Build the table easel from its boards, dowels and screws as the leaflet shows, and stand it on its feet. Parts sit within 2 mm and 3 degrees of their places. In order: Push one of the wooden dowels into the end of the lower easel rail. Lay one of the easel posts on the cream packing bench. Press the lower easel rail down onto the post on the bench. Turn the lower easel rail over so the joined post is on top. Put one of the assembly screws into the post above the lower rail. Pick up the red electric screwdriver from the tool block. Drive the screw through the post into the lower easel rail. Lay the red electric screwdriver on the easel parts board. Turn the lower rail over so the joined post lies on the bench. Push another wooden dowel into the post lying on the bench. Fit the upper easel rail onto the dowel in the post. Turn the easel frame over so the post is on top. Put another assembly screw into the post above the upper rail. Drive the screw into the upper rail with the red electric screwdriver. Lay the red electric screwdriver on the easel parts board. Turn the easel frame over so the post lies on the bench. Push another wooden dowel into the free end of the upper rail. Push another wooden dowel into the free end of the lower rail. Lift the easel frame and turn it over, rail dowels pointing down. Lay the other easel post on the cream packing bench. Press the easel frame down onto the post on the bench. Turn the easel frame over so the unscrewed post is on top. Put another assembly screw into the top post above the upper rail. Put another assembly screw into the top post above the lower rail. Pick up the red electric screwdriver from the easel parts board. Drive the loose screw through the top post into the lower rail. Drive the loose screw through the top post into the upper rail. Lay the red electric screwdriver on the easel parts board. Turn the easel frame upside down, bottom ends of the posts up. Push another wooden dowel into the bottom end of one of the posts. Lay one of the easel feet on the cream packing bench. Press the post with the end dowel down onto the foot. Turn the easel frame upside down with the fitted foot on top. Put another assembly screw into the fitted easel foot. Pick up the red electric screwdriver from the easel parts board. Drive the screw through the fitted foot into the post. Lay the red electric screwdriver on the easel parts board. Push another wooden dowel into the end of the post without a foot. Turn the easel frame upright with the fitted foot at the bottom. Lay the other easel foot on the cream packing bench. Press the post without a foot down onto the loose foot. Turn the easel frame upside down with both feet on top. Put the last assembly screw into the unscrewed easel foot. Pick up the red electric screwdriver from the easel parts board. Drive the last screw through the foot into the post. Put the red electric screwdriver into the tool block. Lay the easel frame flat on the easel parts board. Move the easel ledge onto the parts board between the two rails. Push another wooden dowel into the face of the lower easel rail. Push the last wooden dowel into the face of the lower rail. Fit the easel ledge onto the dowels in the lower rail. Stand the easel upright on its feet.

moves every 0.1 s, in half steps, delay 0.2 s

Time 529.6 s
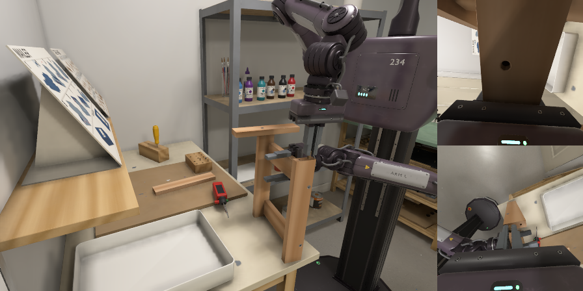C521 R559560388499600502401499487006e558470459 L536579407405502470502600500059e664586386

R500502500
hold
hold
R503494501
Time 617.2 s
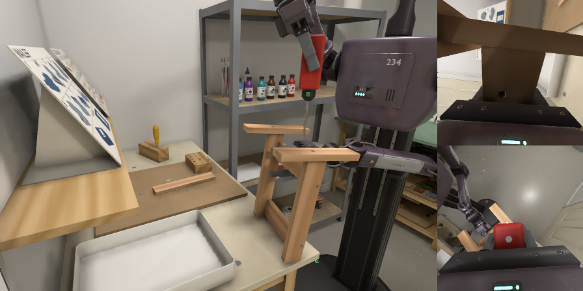C521 R555510385538591484461500408042e566458468 L542580418404499474499600502069e683588422

L504518503499500498490
L504518503499500498490
L502518504499500498490
hold
hold
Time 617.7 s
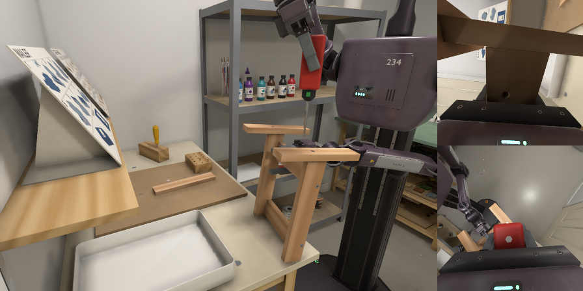C521 R555510385538591484461500408042e566458468 L542579418404498474498600501060e683588422

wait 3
L501518502
L498518501
L492516502
L487516500
L482514500
L482514500e478502496
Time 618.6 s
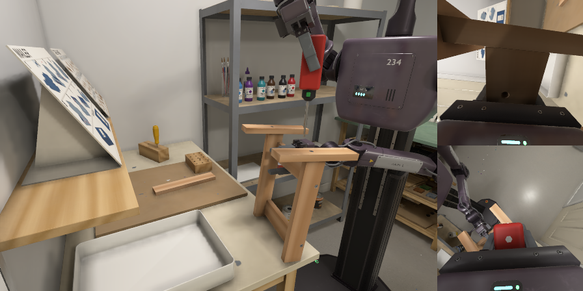C521 R555510385538591484461500408042e566458468 L541579417403499474499600501060e681588422

L482514500e479502495
L485514501e482500500
L490512503501498502500e488500502
L496512505501498502520
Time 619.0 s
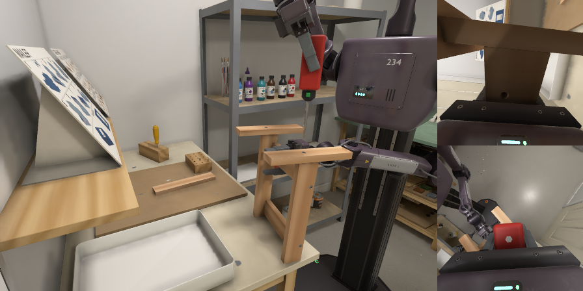C521 R555510385538591484461500408042e566458468 L536579416403500474500600501059e677588422

hold
hold
hold
hold
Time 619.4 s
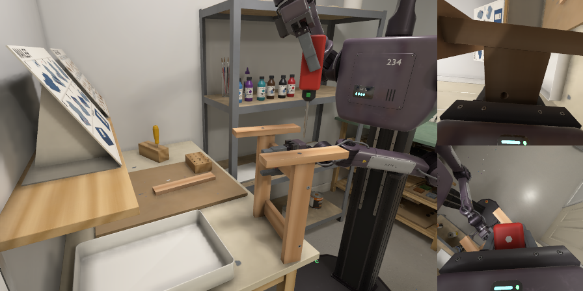C521 R555510385538591484461500408042e566458468 L535579416403501474501600501059e676588422

hold
hold
hold
hold
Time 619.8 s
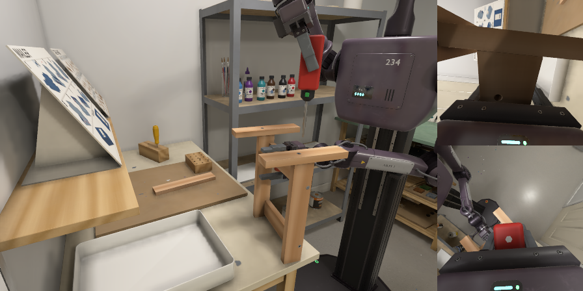C521 R554510385538591484461500408042e566458468 L535581417404500473499600501079e676588422

L504498500
L510498502
L515496503498502501500
L520494503498504501500
